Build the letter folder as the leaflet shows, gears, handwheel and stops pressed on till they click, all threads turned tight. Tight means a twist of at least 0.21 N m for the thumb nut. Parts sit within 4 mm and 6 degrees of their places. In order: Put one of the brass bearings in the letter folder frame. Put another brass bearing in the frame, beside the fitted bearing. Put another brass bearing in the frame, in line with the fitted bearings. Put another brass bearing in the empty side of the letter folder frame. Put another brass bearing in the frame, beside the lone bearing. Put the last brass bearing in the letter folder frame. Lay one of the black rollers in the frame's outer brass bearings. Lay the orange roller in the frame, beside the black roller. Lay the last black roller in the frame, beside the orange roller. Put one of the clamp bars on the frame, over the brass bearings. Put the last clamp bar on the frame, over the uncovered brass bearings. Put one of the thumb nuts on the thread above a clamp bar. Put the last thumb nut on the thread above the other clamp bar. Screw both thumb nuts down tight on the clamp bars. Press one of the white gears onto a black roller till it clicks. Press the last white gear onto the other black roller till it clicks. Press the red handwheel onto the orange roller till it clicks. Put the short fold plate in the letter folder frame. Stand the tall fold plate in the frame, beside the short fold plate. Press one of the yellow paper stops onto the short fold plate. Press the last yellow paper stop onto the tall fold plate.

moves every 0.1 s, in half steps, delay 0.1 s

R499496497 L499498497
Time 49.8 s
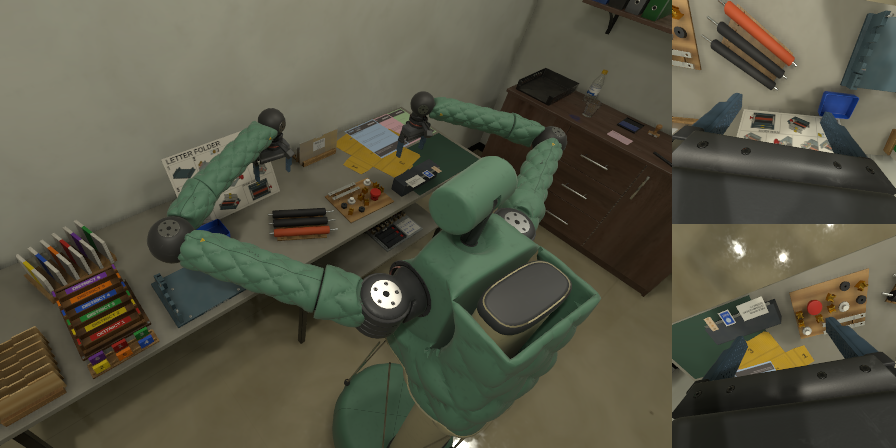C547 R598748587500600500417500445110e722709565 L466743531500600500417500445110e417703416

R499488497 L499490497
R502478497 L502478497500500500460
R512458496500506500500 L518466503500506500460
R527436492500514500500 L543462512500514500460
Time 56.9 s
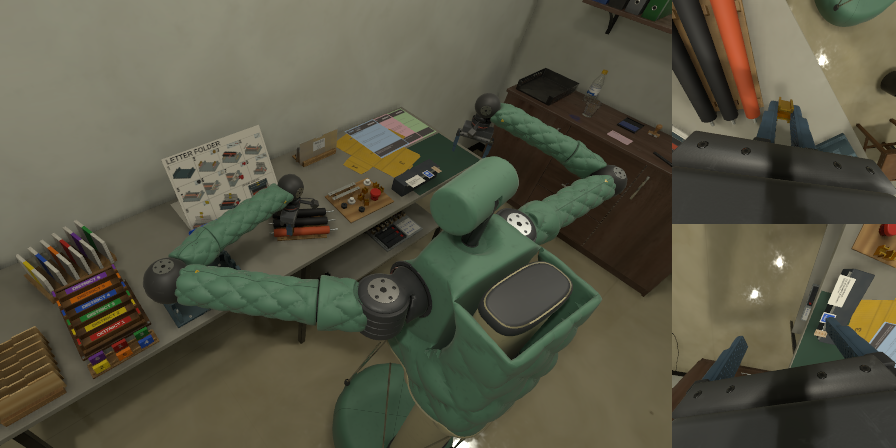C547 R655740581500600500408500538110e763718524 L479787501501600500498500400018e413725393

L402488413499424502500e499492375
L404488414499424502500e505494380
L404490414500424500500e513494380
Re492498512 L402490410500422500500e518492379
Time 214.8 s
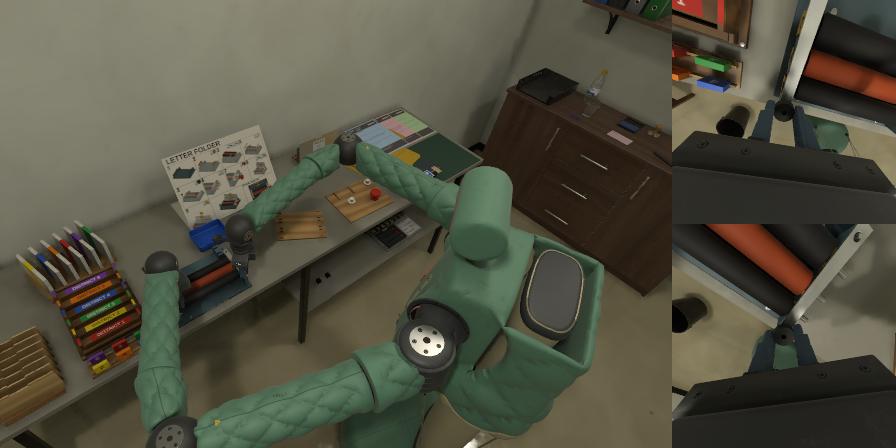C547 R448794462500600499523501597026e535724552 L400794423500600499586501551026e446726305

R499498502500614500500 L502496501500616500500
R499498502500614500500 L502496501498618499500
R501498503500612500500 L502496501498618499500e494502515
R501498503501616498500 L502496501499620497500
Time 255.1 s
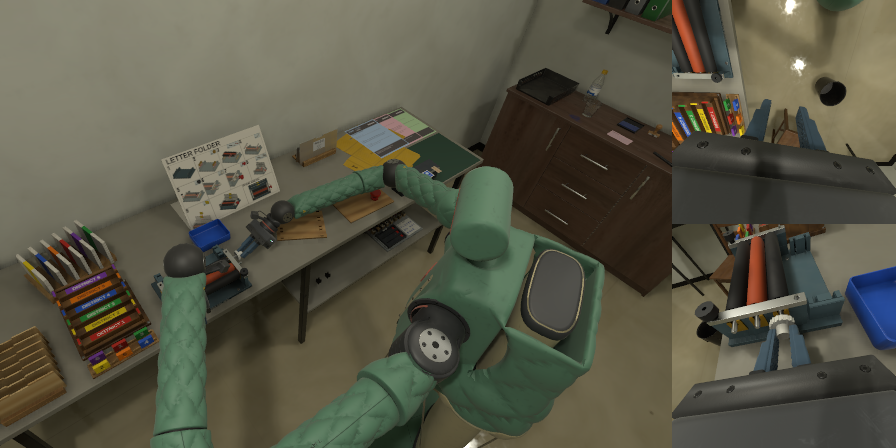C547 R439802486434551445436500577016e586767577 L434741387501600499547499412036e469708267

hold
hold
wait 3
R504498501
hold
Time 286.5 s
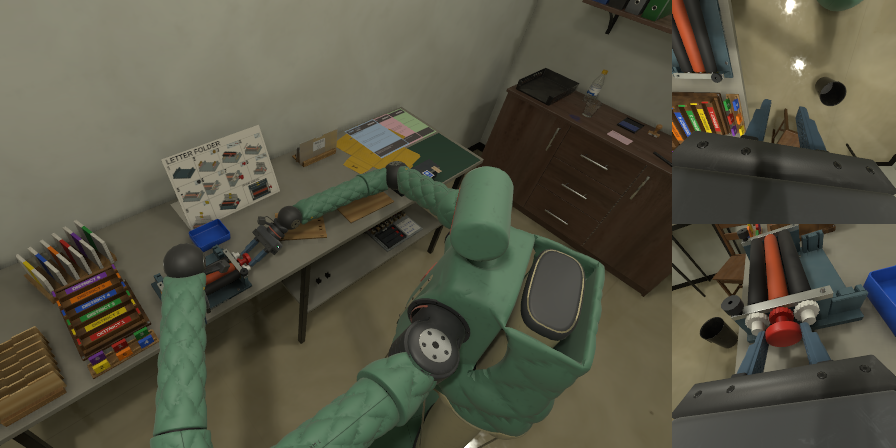C547 R446801480433550445437500577046e590770577 L434741386501600499547499412036e469708267

hold
R503496502
R507484505
R512468508
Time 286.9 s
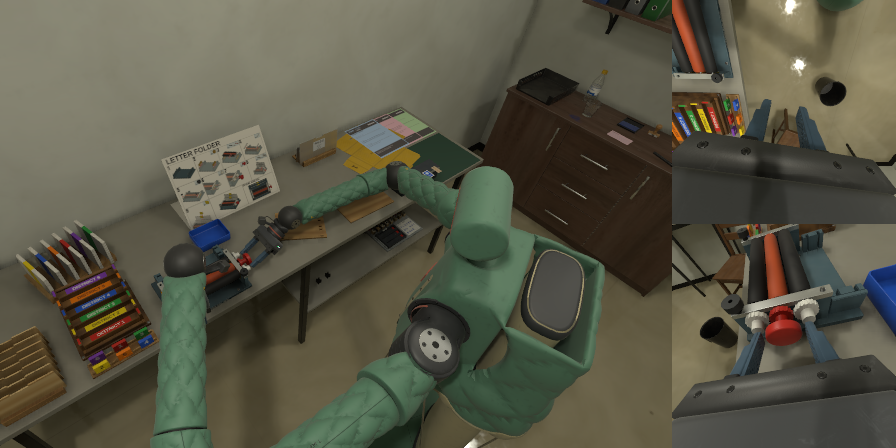C547 R446801481433550445437500577058e591769577 L434741387500600499547499412036e469708267

R512440511498502499500
R514416519496504495474e499458516
R520408548489512480500e512444525
R531418582481522468500e530440530
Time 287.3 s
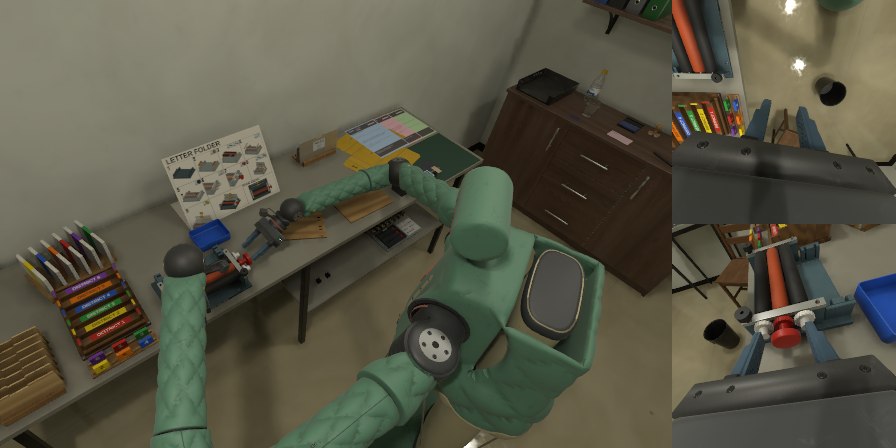C547 R449786486434553446440506580047e593761581 L434741386501600499547499412036e469708267

R541442609476530457500e549446531
R547466622474534453500e554454528
R547480629474538450500
R547486629475540451500
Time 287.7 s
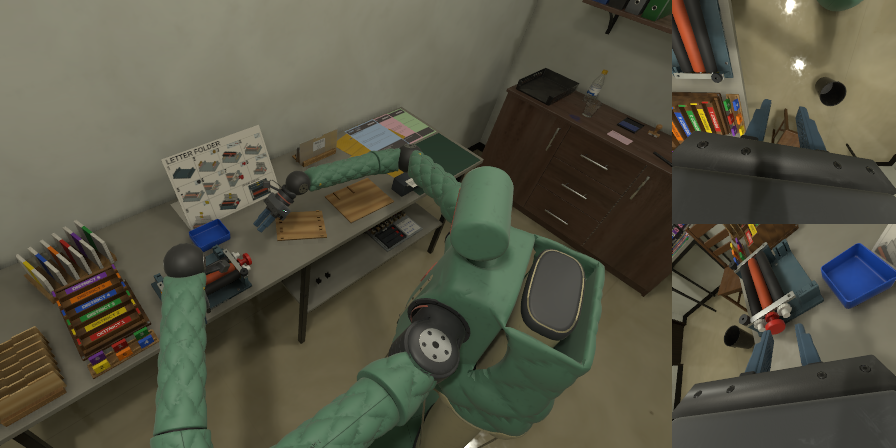C547 R458778510441564451468537587032e606750588 L435741387500600499547499412036e469708267

R546486627477542452500
R548488628479546454500
R549486629480548452500e541458514
R551488630481548453500
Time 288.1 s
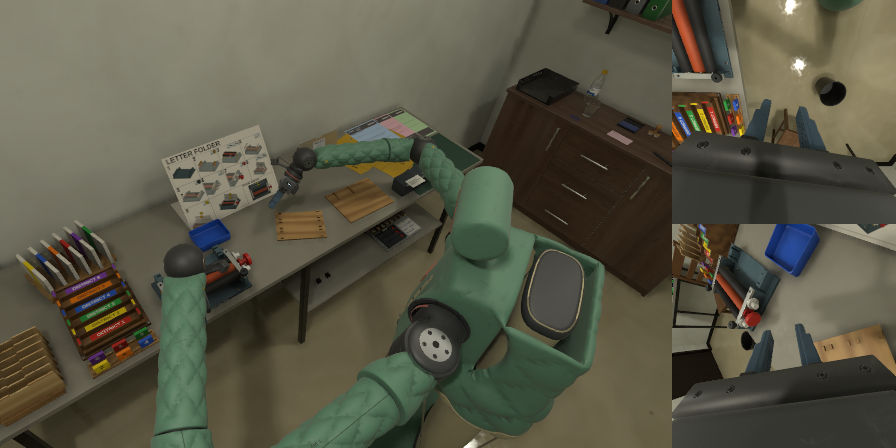C547 R466776533448574456506554584032e618742592 L434741386501600499547499412036e469708267

R549488629484550457500
R548488628485552458500
R547484629487554459500
R550486632488554458500e514468505
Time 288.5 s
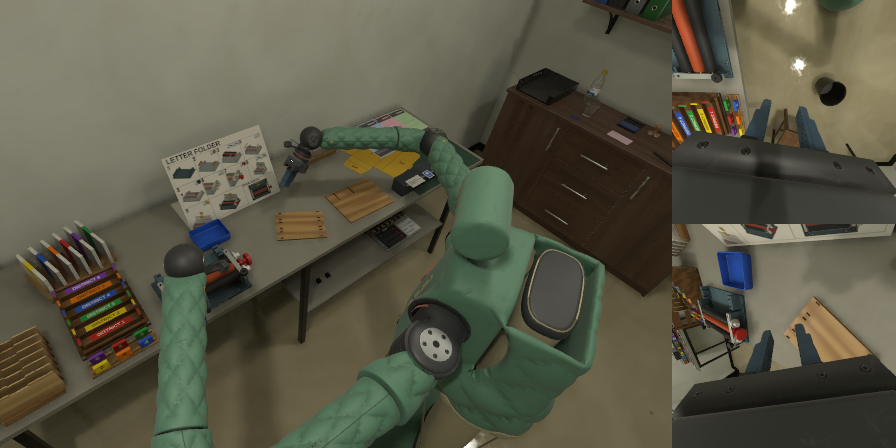C547 R476774560458583464552555566032e626735593 L434741387500600499547499412036e469708267

R548486628490554462500e509468504
R550486632493558461500
R549486629495560462500
R549484629495560465500
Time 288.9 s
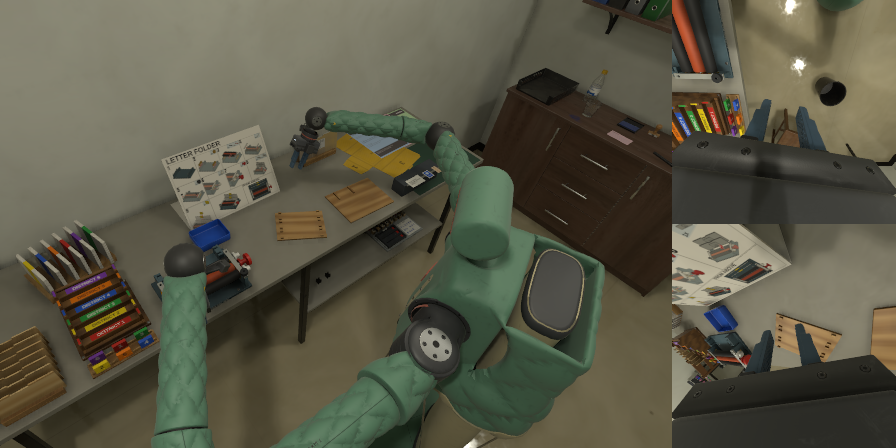C547 R486771587470591472586539534032e629729594 L435741387500600499547499412036e469709267

R548484631498560467500
R550484632500562468500
R549486629503562468500e474480499
R548486628503562471500e466474501
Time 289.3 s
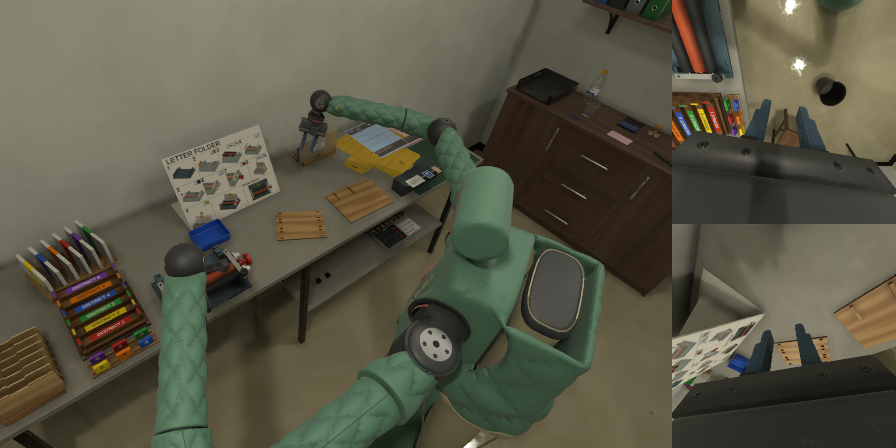C547 R496769614481596480598517492032e629725594 L435741387500600499547499412036e469708267

R547484629507564473500e460478499 Le492498512
R548486631509564472500e456488497
R548494628511564474500e446484497
R545514621511560476500
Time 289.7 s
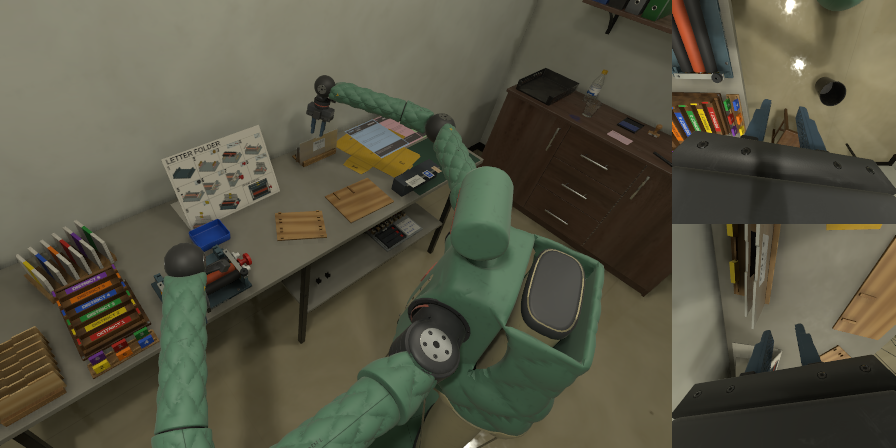C547 R506766641494599489586500449032e624720594 L434741387500600499547499412036e469707267

R537536598511550484500
R524556568511534488500
R514556536507518493500
R505538513
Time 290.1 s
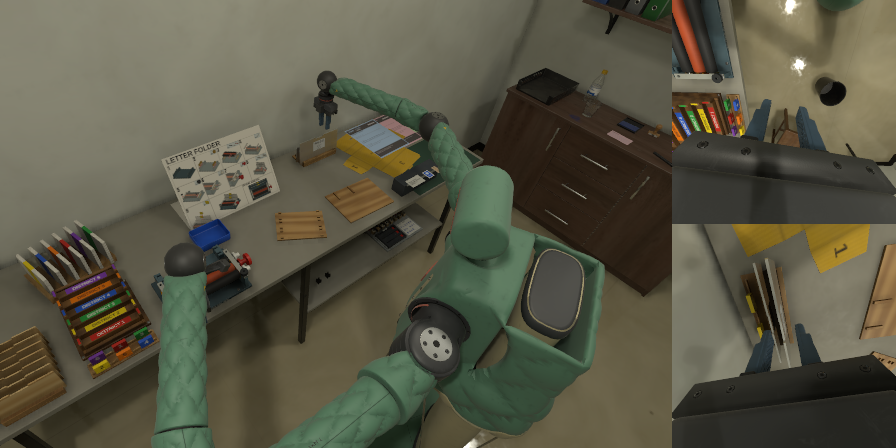C547 R513775660503600495565494424032e618722594 L435741387500600499547499412036e469708267

R500518500
R501504496
hold
hold
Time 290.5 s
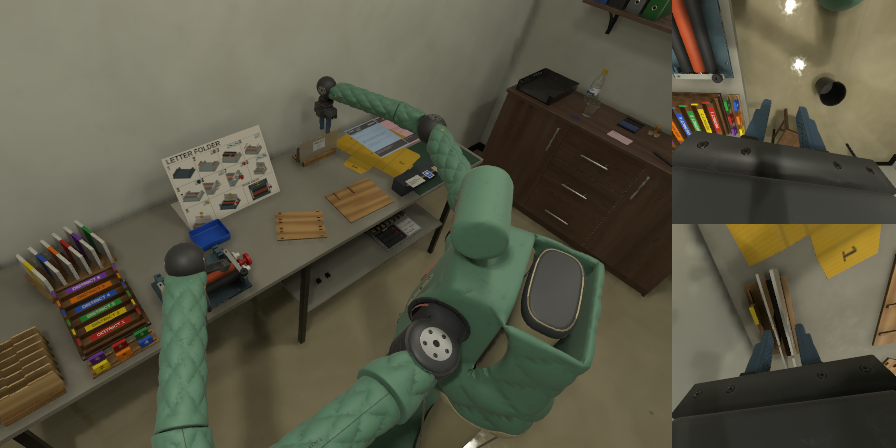C547 R513779661504600496564495423032e618723594 L435741387500600499547499412036e469708267

hold
hold
R499496497
R499496494
R499496494
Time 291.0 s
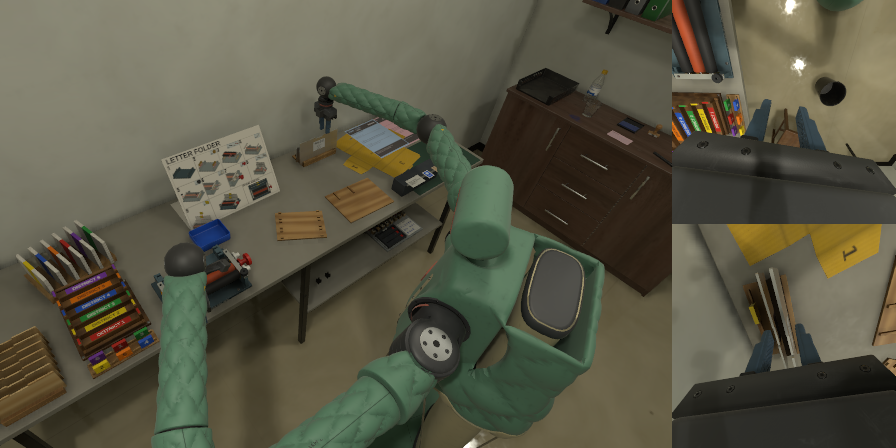C547 R513779661504600496564495424032e618723594 L435741387500600499547499412036e469708267

hold
hold
R504504498
R507514497500502500500
R507530497
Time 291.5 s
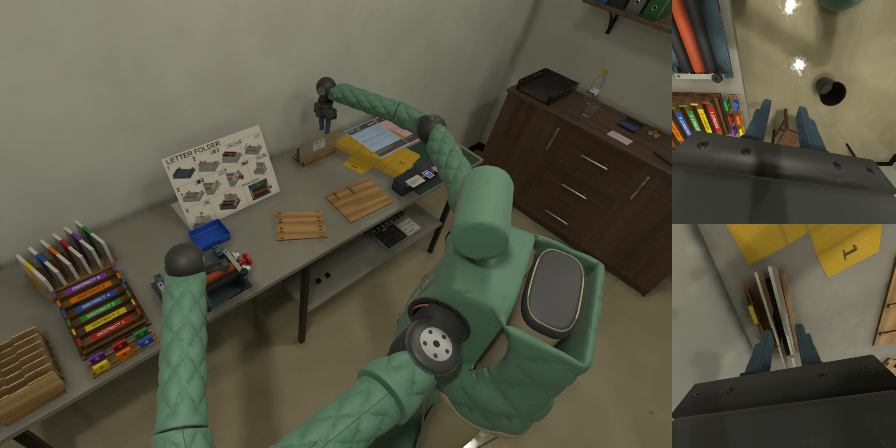C547 R513782660504600496564495423032e619723594 L435741387500600499547499412036e469708267

R505538496
R503534495
R502522497
R502510497
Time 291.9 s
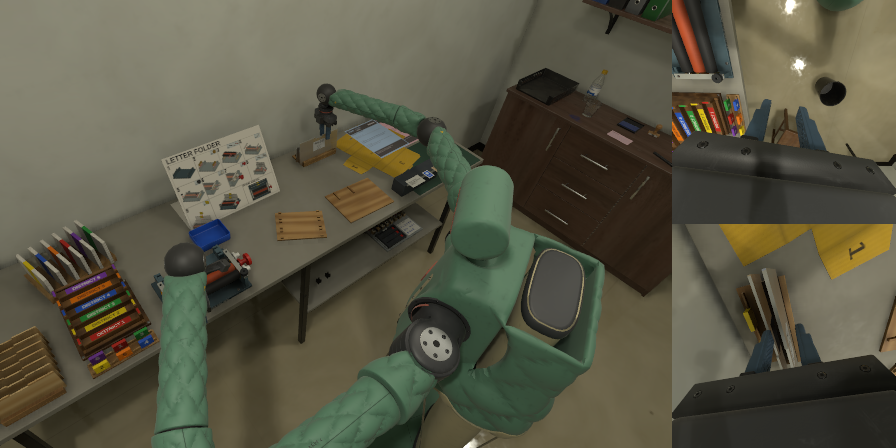C547 R514789660504600496564495423032e619726594 L435741387500600499547499412036e469708267

hold
hold
R501494498500500500468
hold
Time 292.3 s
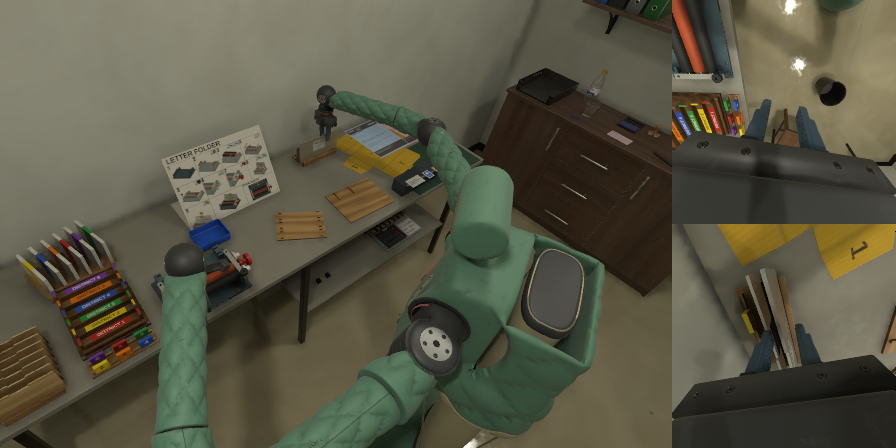C547 R514789660504600496564495423030e619726594 L435741387500600499547499412036e469708267

R499496497
hold
hold
hold
R501482498
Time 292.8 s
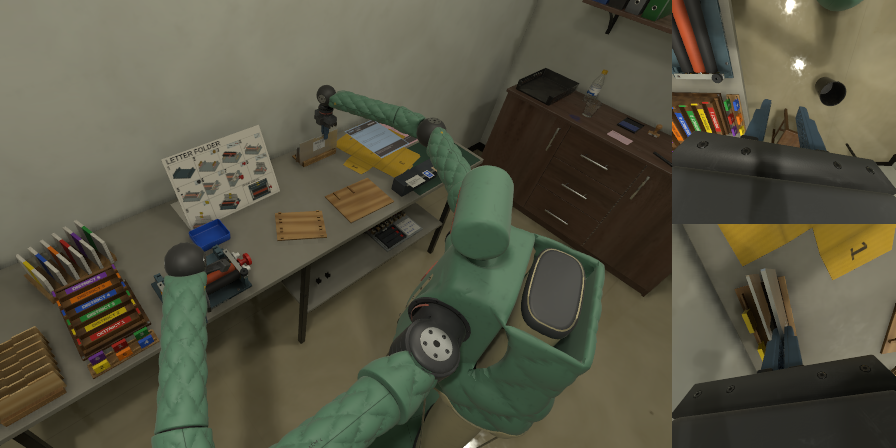C547 R514789660504600496564495423004e619726593 L435741387500600499547499412036e469708267

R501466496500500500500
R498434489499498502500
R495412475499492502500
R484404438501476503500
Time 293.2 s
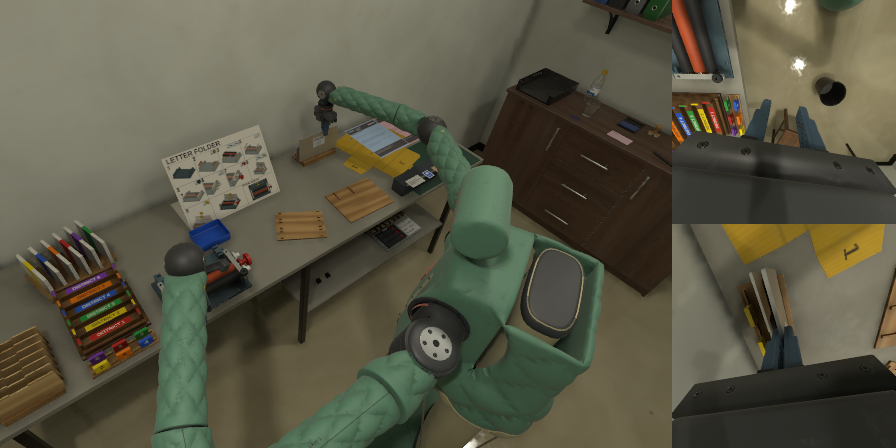C547 R513778658504600496566494425004e620723594 L435741387500600499547499412036e469708267

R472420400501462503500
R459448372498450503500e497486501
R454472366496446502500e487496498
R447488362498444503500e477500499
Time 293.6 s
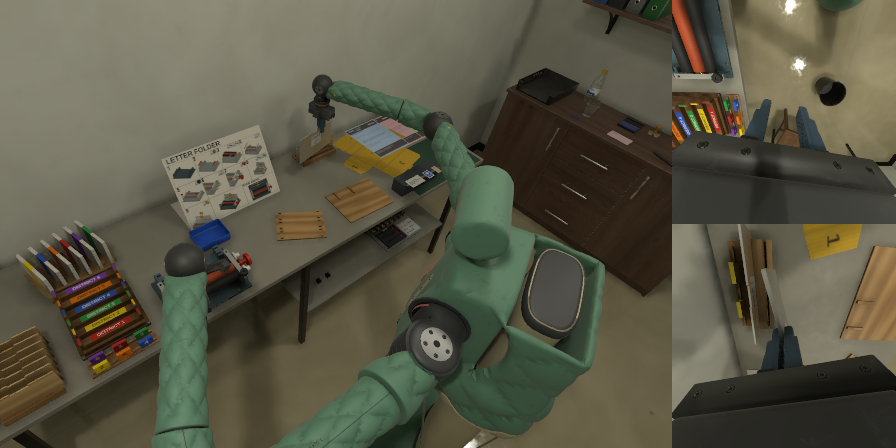C547 R504767632503600497589496454004e624719594 L435741387500600499547499412036e469708267

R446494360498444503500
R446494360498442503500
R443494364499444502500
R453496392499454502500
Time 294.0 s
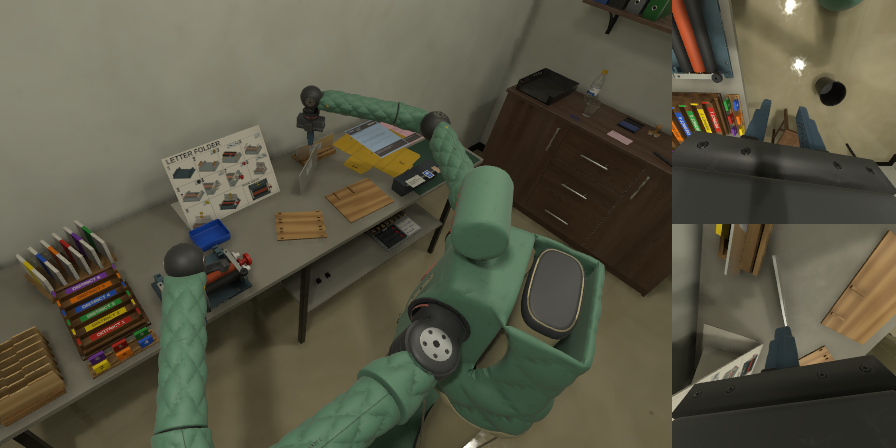C547 R494766608502600498599497487000e619720594 L435741387500600499547499412036e469708267

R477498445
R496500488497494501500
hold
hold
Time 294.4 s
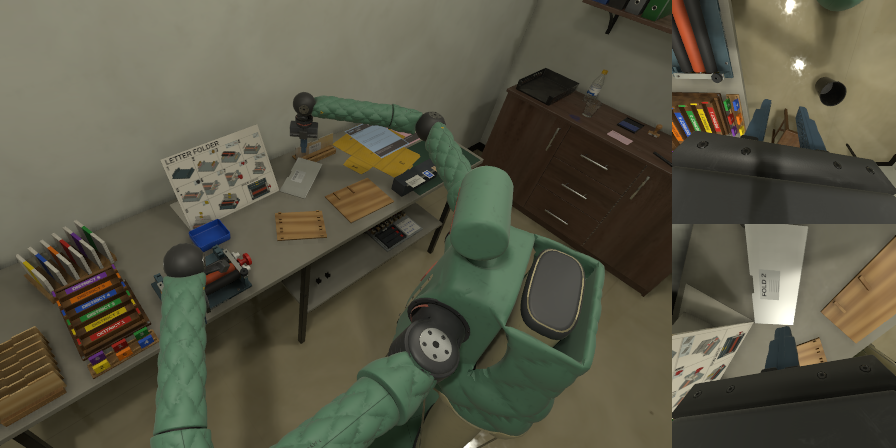C547 R491766601503600497600497498000e616720593 L434741387500600499547499412036e469708267

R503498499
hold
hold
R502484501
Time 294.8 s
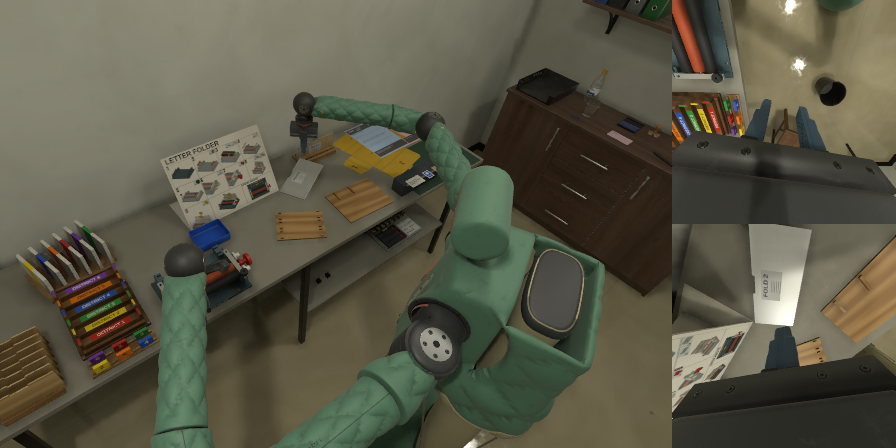C547 R491766601503600497600497498000e616720593 L434741387500600499547499412036e469708267

R505468506500502500532
R511450527502510501500
R520448552502520501500
R525464580502530501500
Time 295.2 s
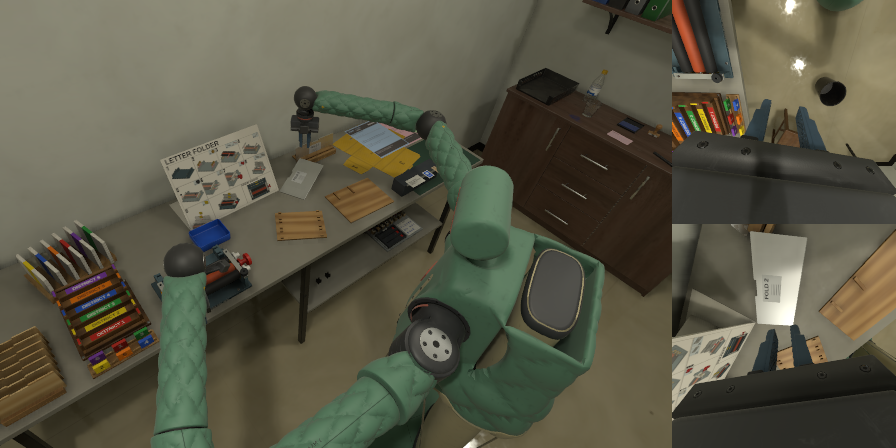C547 R493758607502600497600498491032e617717594 L434741387500600499547499412036e469708267

R531494596503536499500
R534518606503540499500
R534530606503542499500
R532534605503542502500
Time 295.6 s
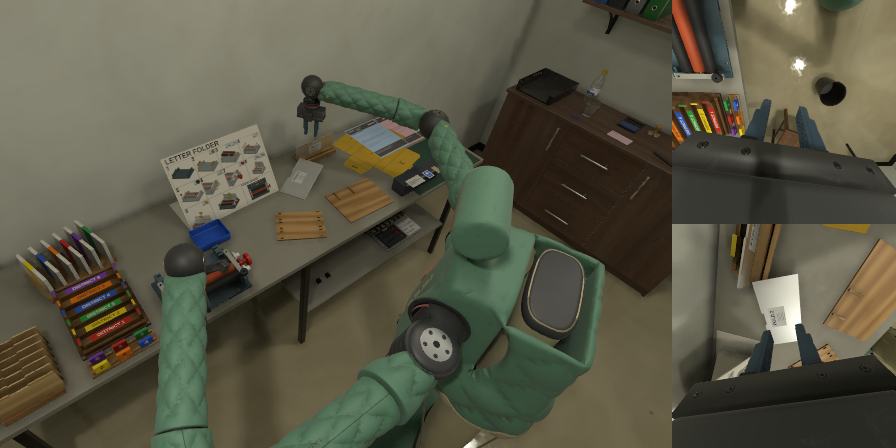C547 R499760627502600498593498464032e620718594 L434741387500600499547499412036e469708267

R532534605503540502500e486506500
R533534603503538502500
R533538603503540502500
R531548596503538502500
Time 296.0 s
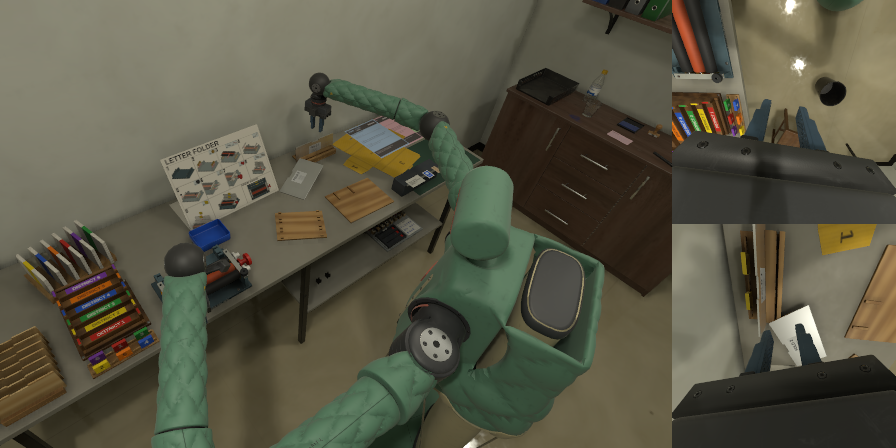C547 R506770652500600499577500436032e620720594 L435741387500600499547499412036e469708267

R527560587503534499500
R521572568503526499500
R513576548502518501500
R509562526502510501500
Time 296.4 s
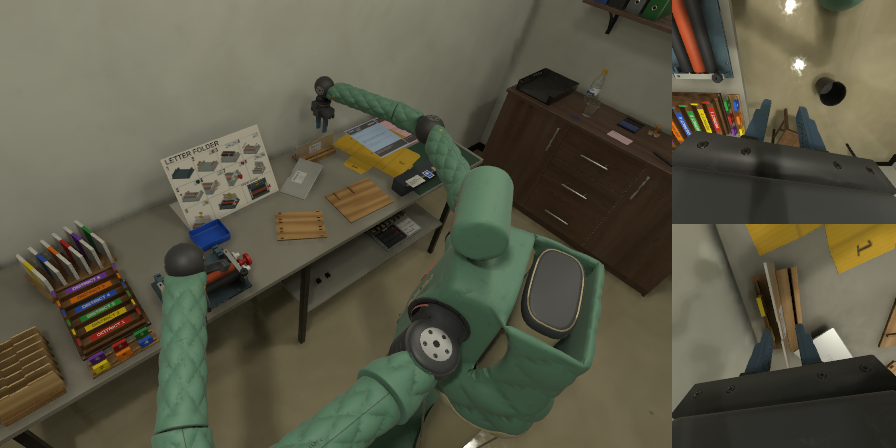C547 R509783664500600500566500425032e616725593 L435741387500600499547499412036e469708267

R504538508
R501514498
R501502496502500501500
hold
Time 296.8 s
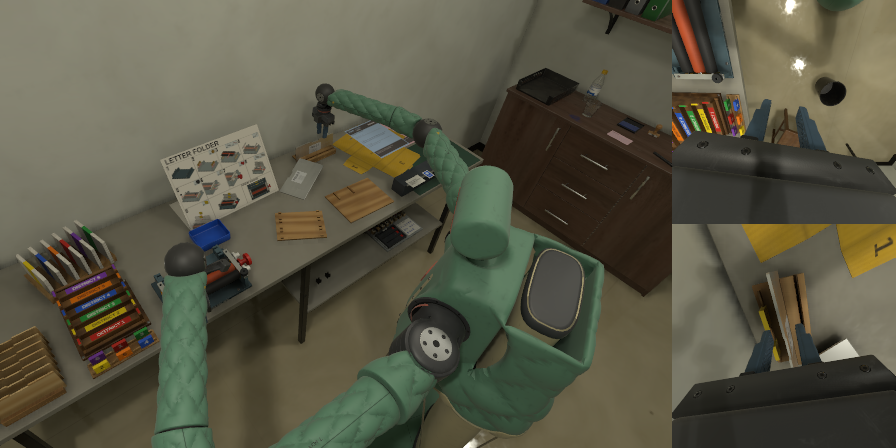C547 R510789666499600501564501423032e615727593 L435741387500600499547499412036e469708267

hold
R498498499498500496500
R497500498495502494500
R495510497493502493500
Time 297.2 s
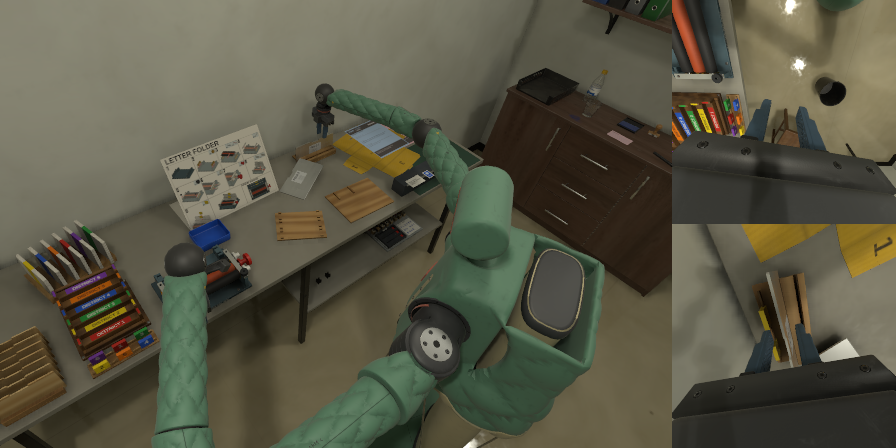C547 R509789666501600499564498423032e612728593 L435741387500600499547499412036e469708267

R497522498492502494500
R499532497495500497500
R502534497
R505528496
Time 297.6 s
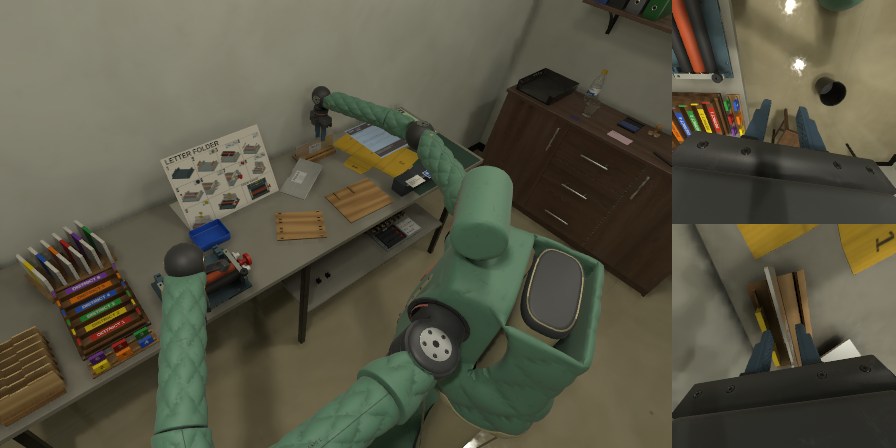C547 R509796666504600495564493423032e608730592 L434741387500600499547499412036e469708267

R505518496
R502508497
hold
hold
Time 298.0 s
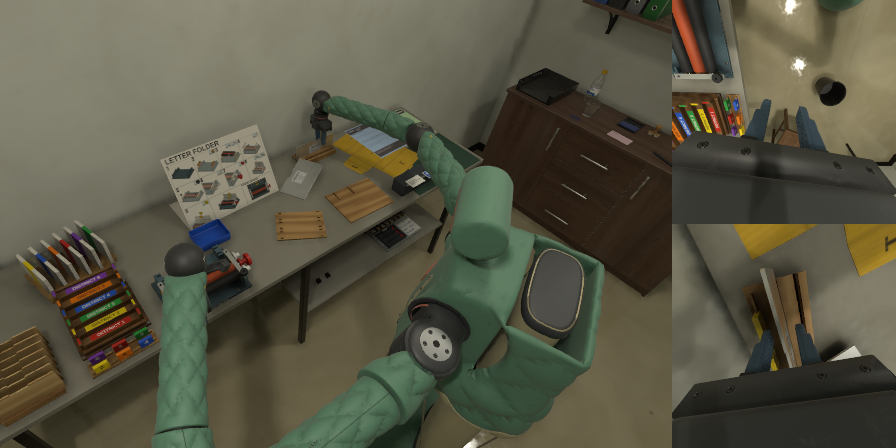C547 R509799665504600495564493423032e608732592 L435741387500600499547499412036e469708267

R501496498500500500468
hold
hold
hold
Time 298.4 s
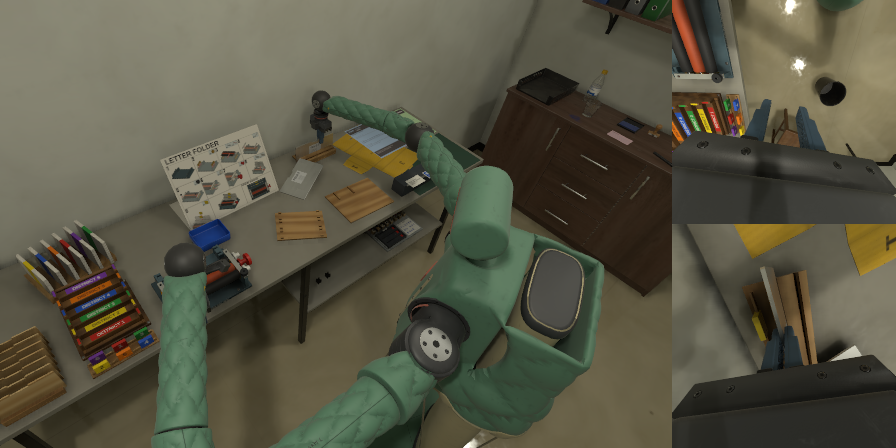C547 R509799665504600495564493423004e608732592 L435741387500600499547499412036e469708267

hold
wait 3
R504496501
hold
hold
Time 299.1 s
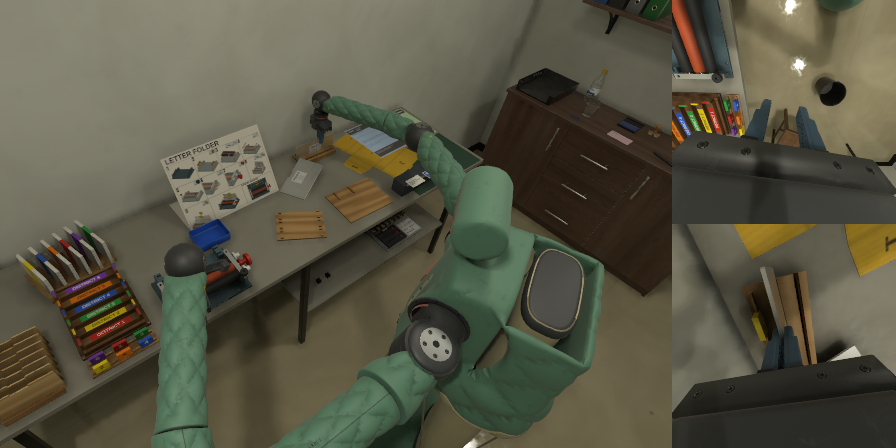C547 R509799666504600495564493423004e608732592 L435741387500600499547499412036e469708267

hold
R502482497
R502466497
R501436491500498500500
R498414479500492500500
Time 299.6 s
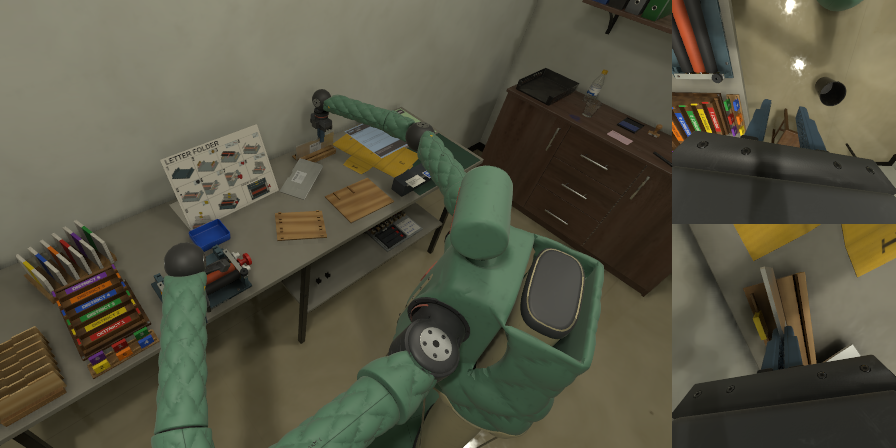C547 R509795666504600495564493423004e609729592 L435741387500600499547499412036e469708267

R487404445499480502500
R478412409499468502500
R469432384498456503500e515480503
R465454371498450503500e512488501
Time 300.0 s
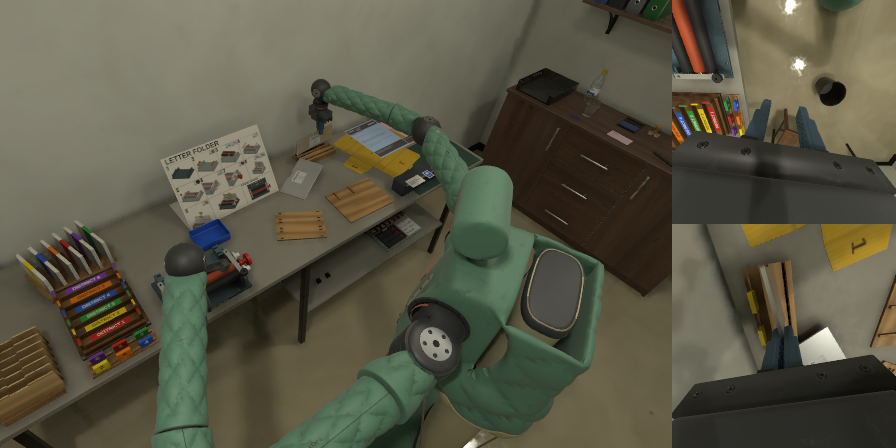C547 R506778653504600496575494435004e616723593 L435741387500600499547499412036e469708267

R461472363498446503500e497496501
R457480361496446502500e487500498
R453482363496446502500
R453484363498446503500
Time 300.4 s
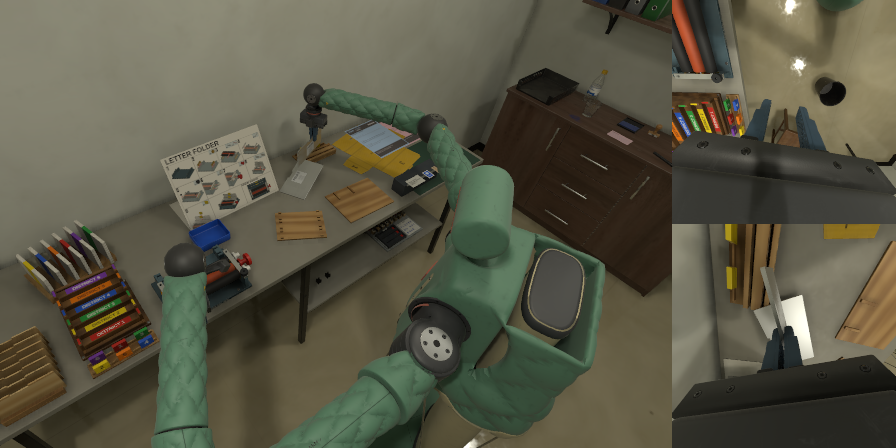C547 R498773626504600496594495467004e618722594 L435741387500600499547499412036e469708267

R449482363498446503500
R449484365498446503500
R446486368496444502500
R443488368496444502500e429500487
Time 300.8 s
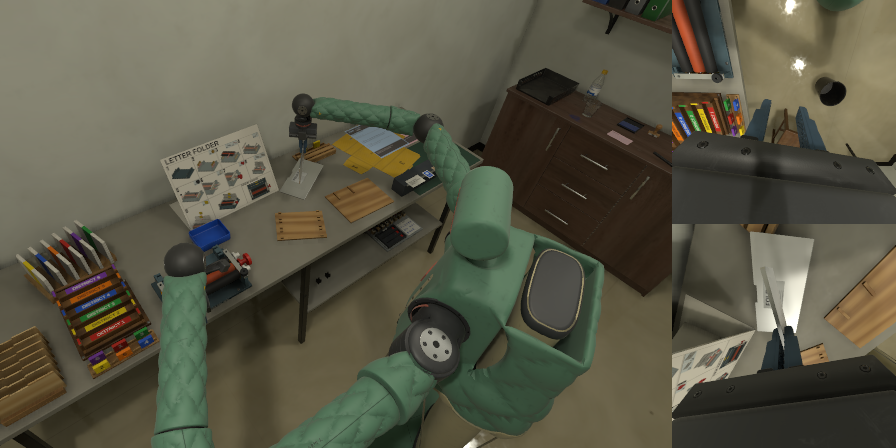C547 R488770599503600497600497505004e611722593 L435741387500600499547499412036e469708267

R441490371498446503500
R439488370498446503500
R438490375499446502500
R435490375499446502500
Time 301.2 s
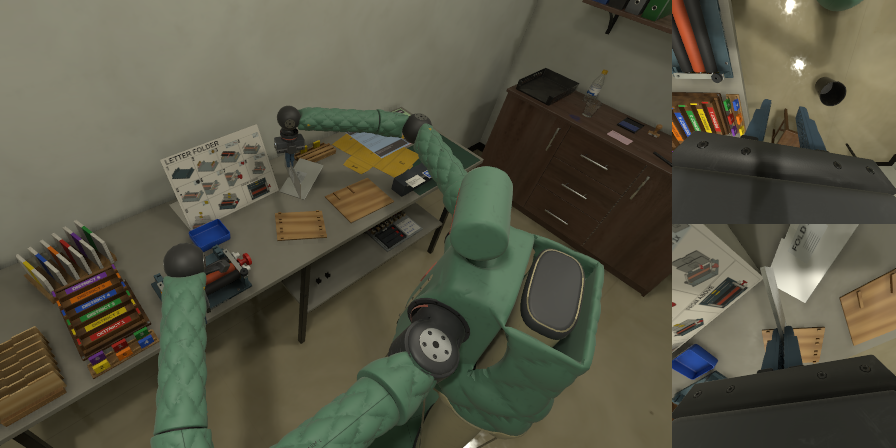C547 R475768572503600497590499544004e597722589 L434741387501600499547499412036e469708267

R435492380498446503500
R430494379498444503500e400500462
R429496381499446502500
R428494382501446503500
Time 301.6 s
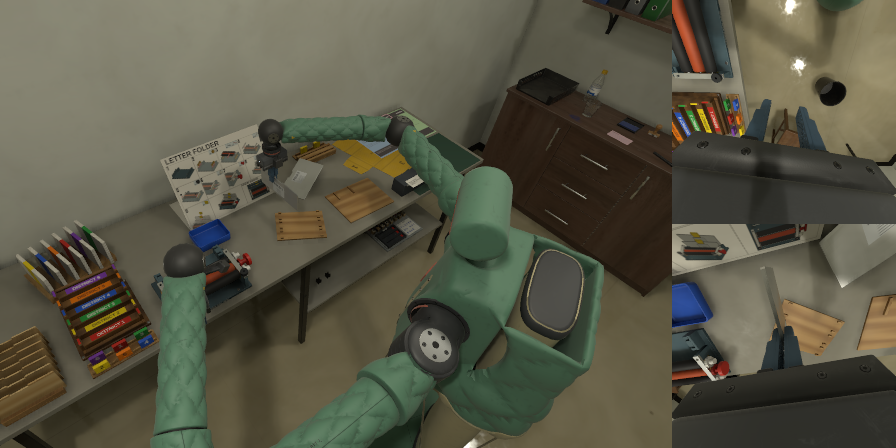C547 R458767544503600498562500578004e578721583 L434741386501600499547499412036e469708267

R427496384499446502500
R425498387499446502500
R421500389499446502500
R419500388499446504500
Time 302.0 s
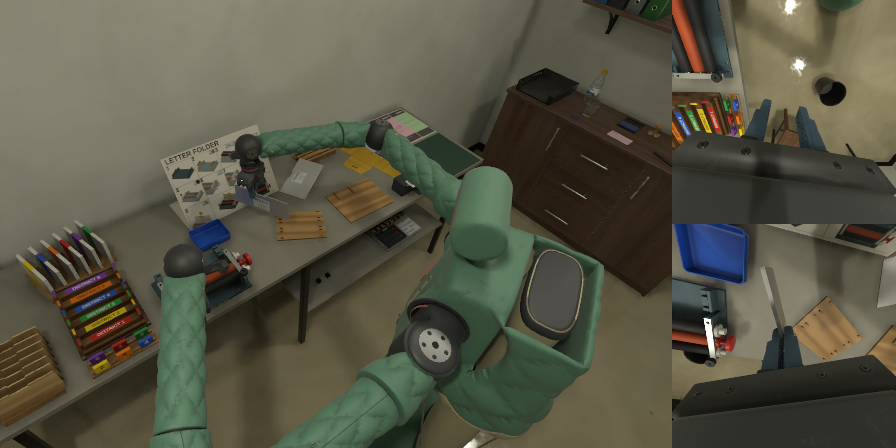C547 R444768523502600499532501595004e557721571 L434742386501600499547499412036e469708267

R415500388499446504500
R415500390501446503500
R415502395500448500500
R412504395499448502500
